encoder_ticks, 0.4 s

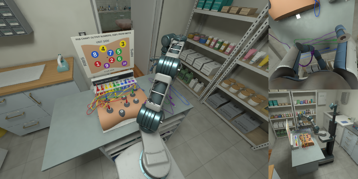R joints 14 36 30 59 -61 90 72, 534 -317 1092, 0 -1 -100, 48 -88 1, 5, tips 0 -11 156, 97 0 155, 0 12 157, -97 0 156. Torso joints 595. Base. Camera 15 132 1569, 65 -27 -71, -38 -93 0
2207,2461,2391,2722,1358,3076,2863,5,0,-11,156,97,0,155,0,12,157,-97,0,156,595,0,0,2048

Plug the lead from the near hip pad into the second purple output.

2189,2351,2457,2660,1266,3071,2669,0,0,6,146,97,0,155,0,-16,138,-97,0,156,595,0,0,2048
